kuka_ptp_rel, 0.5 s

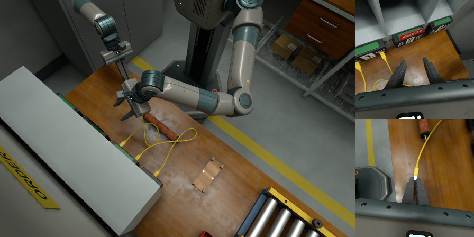R joints 73 33 -72 114 -102 78 3, 569 -25 64, 12 41 -91, 97 -26 2, 7. L joints 74 33 -57 95 -104 82 38, 729 113 152, 33 -42 -85, -32 -89 32, 52. Torso joints 692. Base. Camera 907 500 965, -34 -22 -91, -64 77 6

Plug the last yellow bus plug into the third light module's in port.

R: PTP_REL {A1 -1.21, A2 4.13, A3 1.44, A4 -0.75, A5 -2.13, A6 -9.32, A7 -21.88}
R: GRIP(0.0)
L: PTP_REL {A1 -1.84, A2 -2.51, A3 2.71, A4 -3.64, A5 9.82, A6 -0.04, A7 -7.55}
